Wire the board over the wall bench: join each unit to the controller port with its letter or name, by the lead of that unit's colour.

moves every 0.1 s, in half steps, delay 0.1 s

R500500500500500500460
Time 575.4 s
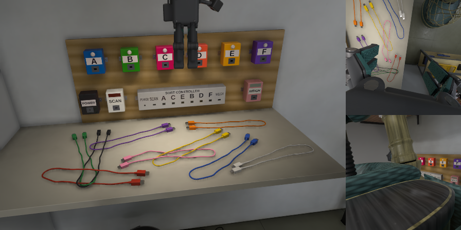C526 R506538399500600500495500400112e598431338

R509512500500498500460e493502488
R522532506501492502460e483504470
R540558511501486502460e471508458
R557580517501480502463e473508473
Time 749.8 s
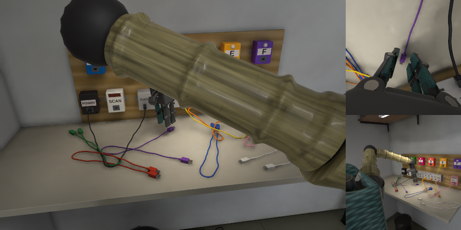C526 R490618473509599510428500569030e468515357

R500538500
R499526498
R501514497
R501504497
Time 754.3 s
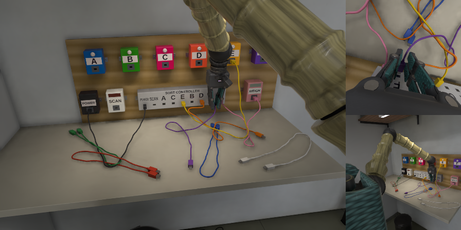C526 R541606492498599514401500486016e510482389

hold
hold
R502488484500502500500
R502486480
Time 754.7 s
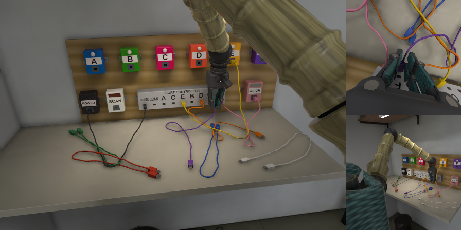C526 R541607492498599514401500487016e510481388

R502488484
hold
hold
hold
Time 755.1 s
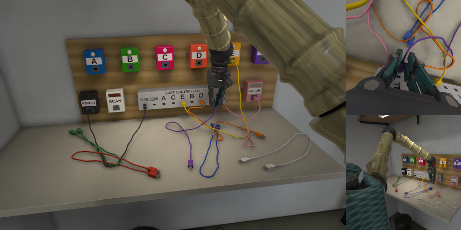C526 R542605490498599514401500487016e510479385

hold
hold
R501506506500500500500
hold
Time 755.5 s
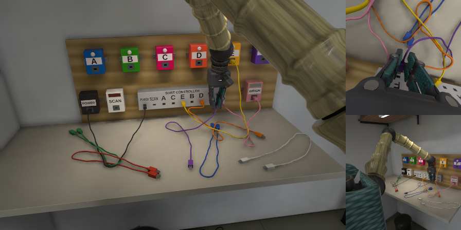C526 R542605489498599514401500487016e510480387

hold
hold
hold
R499498498
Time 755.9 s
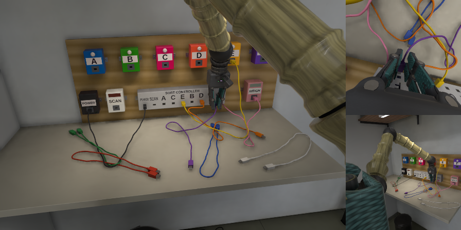C526 R542606491498599514401500487016e510480387

R497504503
R498504505
R499502503
hold
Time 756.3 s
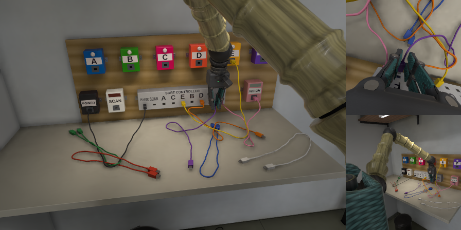C526 R541606491498599514401500488016e510481387

hold
hold
hold
hold
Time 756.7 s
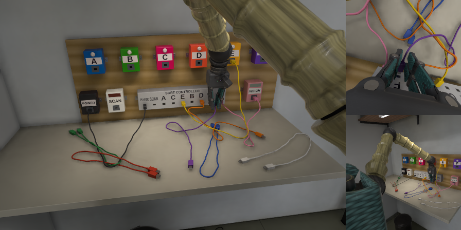C526 R541606491498599514401500487016e510482388

hold
R501494493
R500490491
R500490491
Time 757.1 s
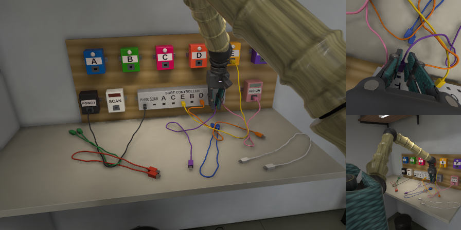C526 R541607492498599514401500487016e510481388

hold
hold
hold
hold
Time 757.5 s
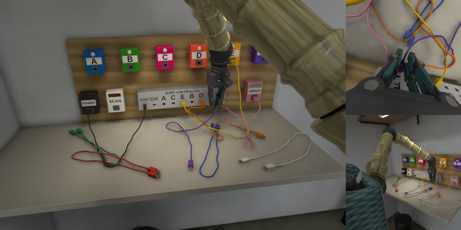C526 R541605490498599514401500487016e510480387

R500500504
R499502507
R498500505
R497498503
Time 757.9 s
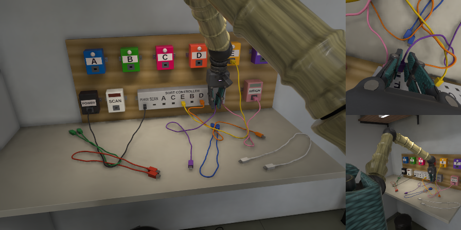C526 R541606491498599514401500487016e510481388

R497498503
R497498503
R498498505
R499498507
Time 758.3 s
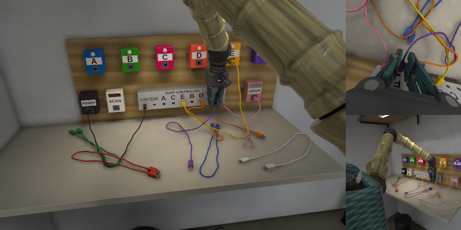C526 R540606493498599514401500487016e510482389

R500498509
R500498509
R500500511
R499500513
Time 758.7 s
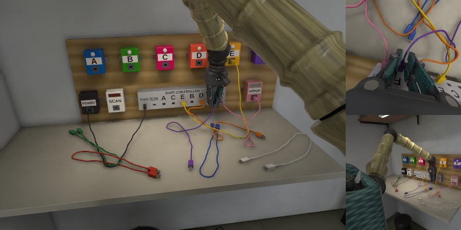C526 R540606494498599514401500487016e510483390

R498500512
R497500514e495510504
R497500514e495510504
R497500519
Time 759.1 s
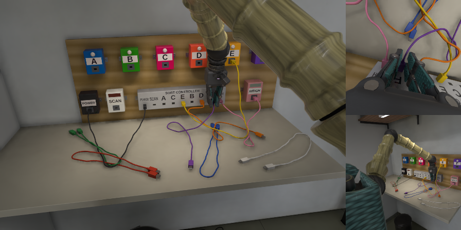C526 R540606496498599513401500487016e510485391

R496500521
R498500525
R500502500503500501500
hold
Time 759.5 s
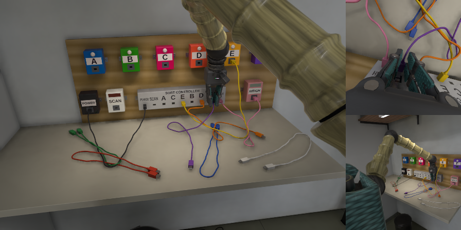C526 R540605497498599512401500487016e510486392

hold
hold
hold
hold
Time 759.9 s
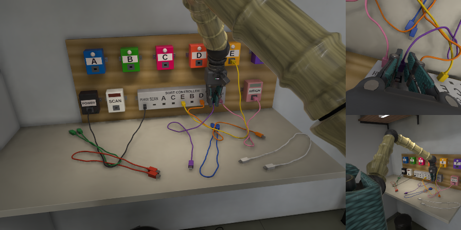C526 R540606497498599514401500487016e510485391

R500500496502500499500
R499500494
R499498494
hold
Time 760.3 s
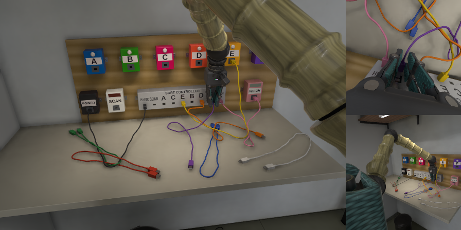C526 R540606497498599515401500487016e510484391

hold
R501496497500500500500
hold
hold
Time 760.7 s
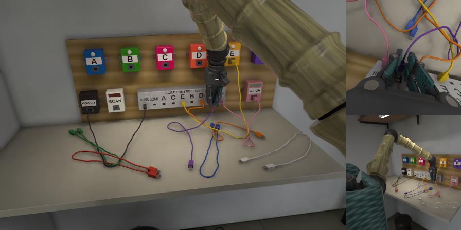C526 R540606497498599515401500487016e510484390

hold
hold
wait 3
R501498497500500500518
hold
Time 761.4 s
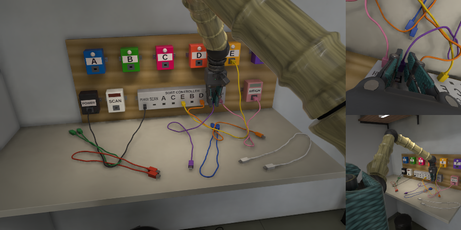C526 R540606497498599515401500487016e510483390

hold
hold
R500494496
R500478489
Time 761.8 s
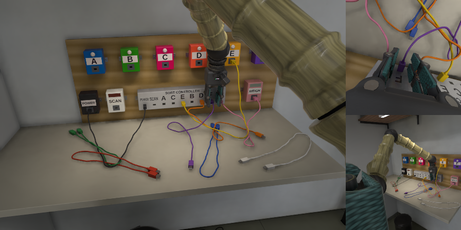C526 R540605497498599515401500487034e510483390

R501462482
R503448477
R504442474
R505440465498492501500e502470469
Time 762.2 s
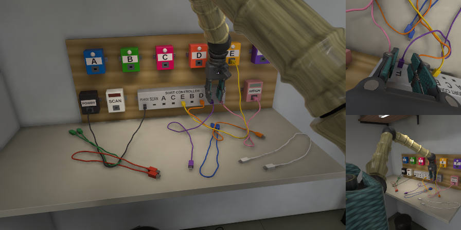C526 R540595493498599515401500487034e510477383

R507446451498480501500
R511466425500458500500
R516484406500438500500
R519494398500430500500e578422464
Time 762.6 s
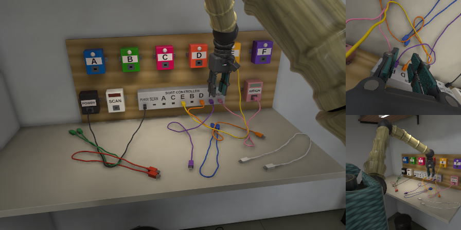C526 R543587478494599513409500459034e519462373

R519498398497428499500e583430464
R516502401497426499500e590434466
R517506403498426501500e571448463
R523506401500426500500e533466462
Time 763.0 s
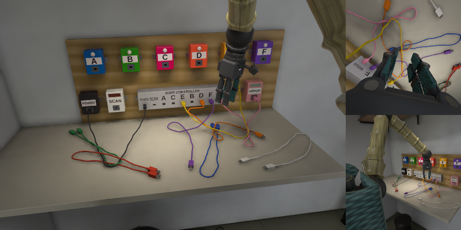C526 R547588456487599508444499417034e536448365

R525512402499428498500e507480466
R528520409499428498500e498490479
R536532417497428499500e492500492
R543540427497430499500e490506507
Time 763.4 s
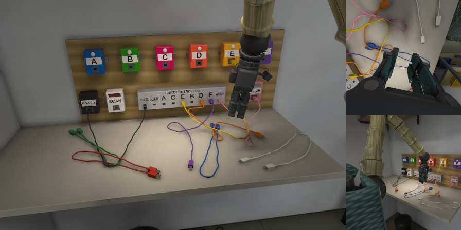C526 R552591438486599502488500401034e538444360

R542542436498434501500e507504517
R532534453500450500500
R524524470500468500500
R513510486499484498500
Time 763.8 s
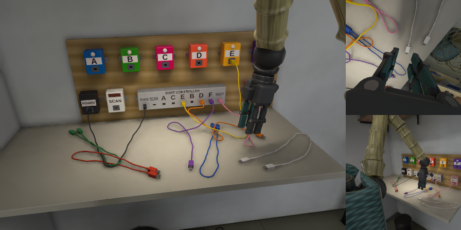C526 R561600426486599495532500405034e544444363

R502502495
hold
hold
hold
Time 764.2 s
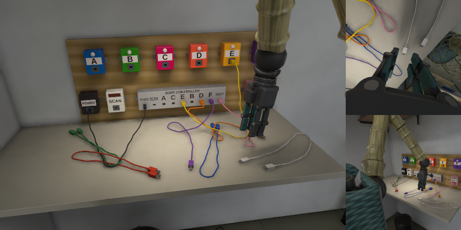C526 R561600425487599494535499406034e543444363

hold
hold
R501500502
R502502504
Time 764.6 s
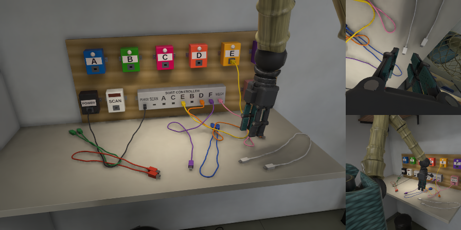C526 R561600425487599494534499406034e543444364

hold
hold
hold
R501516497500500500496
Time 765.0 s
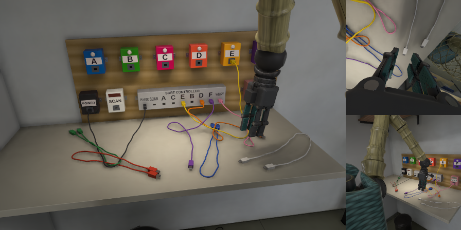C526 R561600426487599494534499406034e543445364

R503536497500498500500e515512535
R502558495501496502500e527520552
R504568494
R506568493500498500500
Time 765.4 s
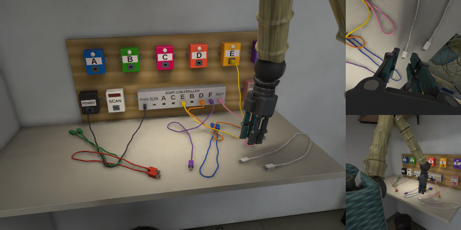C526 R562610425487599494536499407030e546447371

R504560494500498500500
R500550496
R499540498e521522539
R499526498e511516526
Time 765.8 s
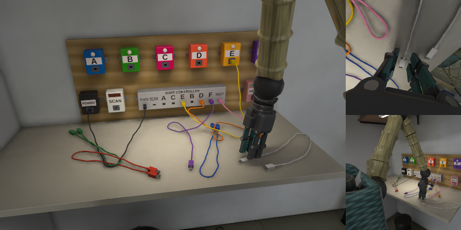C526 R562622424487599494537499407030e554453384

R499516498e508508514
Re505504507
hold
hold
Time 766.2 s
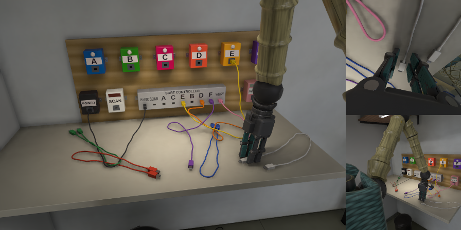C526 R562625424487599494537499407030e556455387

hold
R500500500500500500470
hold
hold
hold
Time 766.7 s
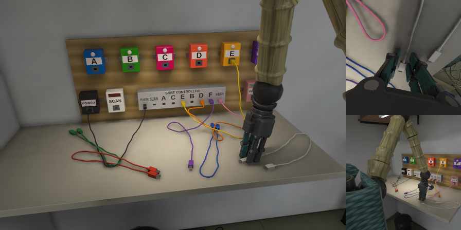C526 R562625424487599494537499407016e556455388

R501496497
R501476497
R496454500
R475438507500510500500e443474440
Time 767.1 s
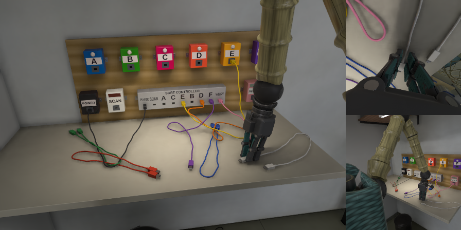C526 R562624425487599494537500407016e556454386

R451436517500520500500e419480433
R419452530500532500500e404498444
R398474542500542500500e396516460
R392486547500548500500e394528465
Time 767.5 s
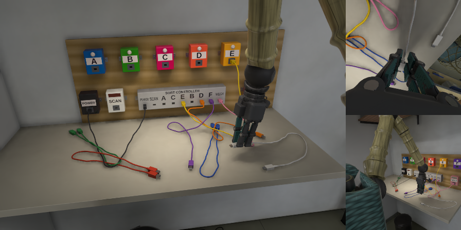C526 R549611429486599497519500402016e533452370

R389486546501548502500e399532463
R388484544501548502500e400538460
R388484544501548502500e401542458
R387486547501548502500e406548458
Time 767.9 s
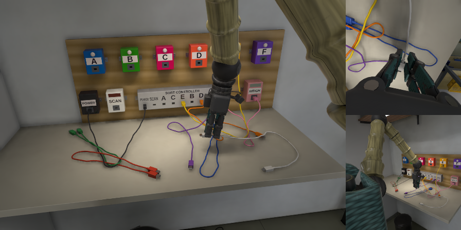C526 R525608439487599502483499401016e510461361

R389486546501546502500e410554458
R389484546501546502500e415558459
R389484546503548501500e418562461
R388484544503548501500e424564465
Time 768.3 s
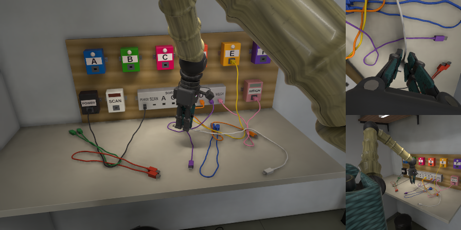C526 R500605449488599506450500413016e490474351

R391484545501548502500e431568471
R392484547501548502500e438572477
R390484548501548502500e445574484
R389484546501546502500e450574491
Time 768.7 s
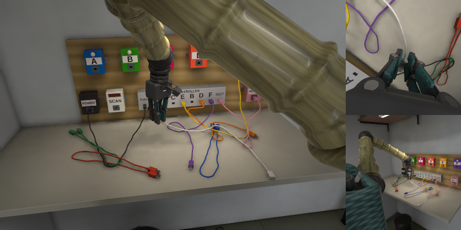C526 R479603457491599510425500433016e479486347

R391484545503546501500e456574499
R391484545503548501500e465574509
R394486546501546502500e471576519
R405500548501540502500
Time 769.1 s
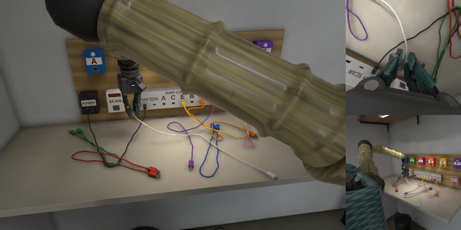C526 R452599468496599513405501467016e467507347

R424516546501534502500
R456528539503520503500
R484530529503508503500
R498516516
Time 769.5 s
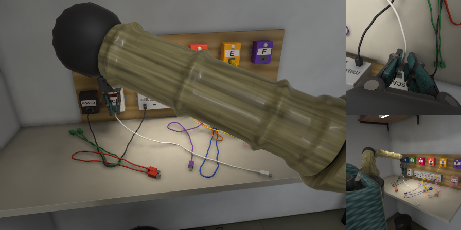C526 R438603476499599513401501487016e466517353

R503502507
R502496504
R502496504
hold
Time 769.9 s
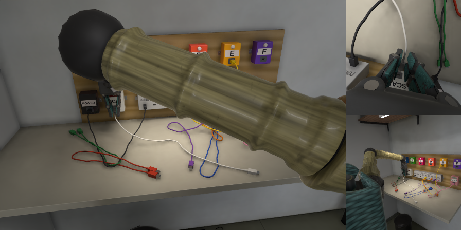C526 R437606478498599514401500488016e466519356

R502498499
hold
hold
hold
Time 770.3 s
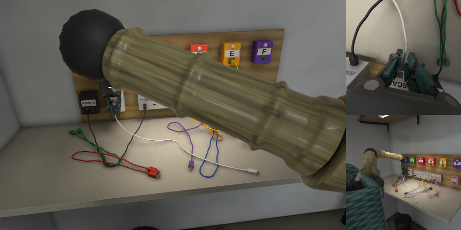C526 R438605479498599514401500488016e466519356

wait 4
R500498500
R500498504e500508509
R501500508e500510509
R500500509e501508513
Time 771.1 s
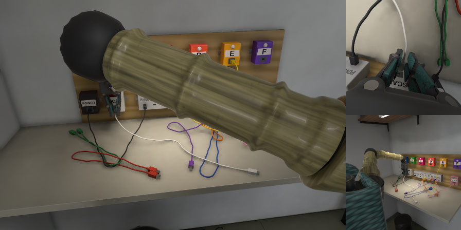C526 R438606480498599514401500487016e466520357

R500498509e502506510
R500498509
R500498509
R500500511
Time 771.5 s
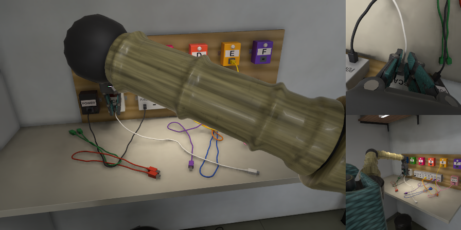C526 R437606482498599514401500487016e467521359

R500498509
R500498511
R499498513
R498498516
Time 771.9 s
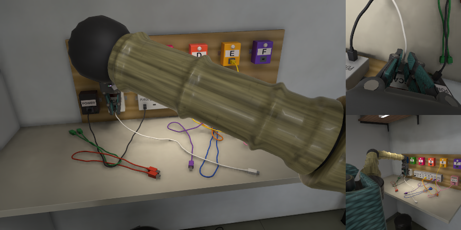C526 R437606483498599513401500487016e467522361

R499500518
R499500522
R498500525
R498500525
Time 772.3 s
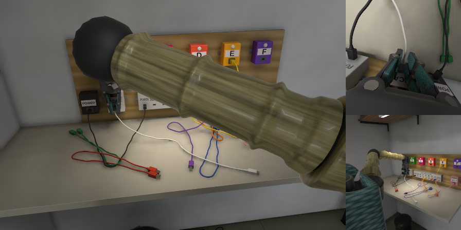C526 R437605484499599512401500488016e468522364

R501502502503500501500
hold
hold
hold
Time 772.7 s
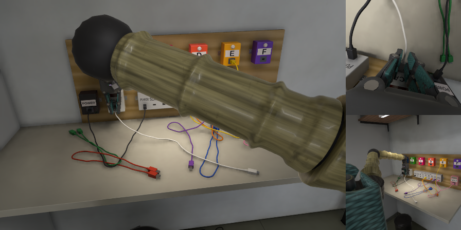C526 R437605484498599512401500488016e468521363

hold
R501500502
R501500502503500501500
R503500501
hold
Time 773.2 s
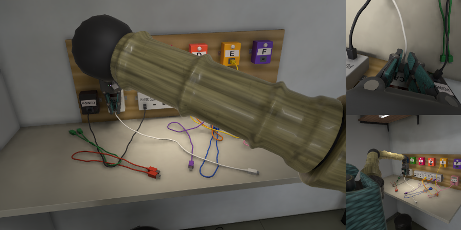C526 R437606484498599513401499487016e468521363

R502500499502500499500
hold
hold
R502498499500500500526
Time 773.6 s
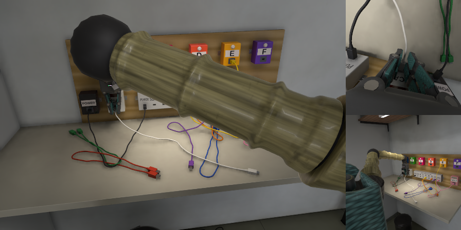C526 R437606484498599514401500487016e468521362

hold
hold
hold
R501494497
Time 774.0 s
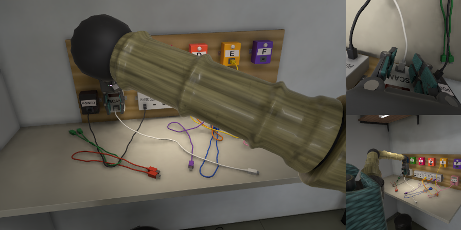C526 R437606484498599514401500487042e468521362

R502476490
R504454483
R503438477e499468472
R510434472500502500500e497466468
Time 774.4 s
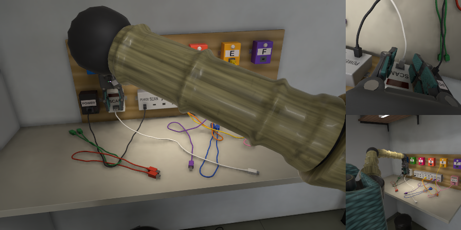C526 R437598481498599514401500487042e468516359

R526444465500512500500e497462458
R547456453500524500500e492462447
R577480441497538499500e487472436
R596500430497550499500e486478432
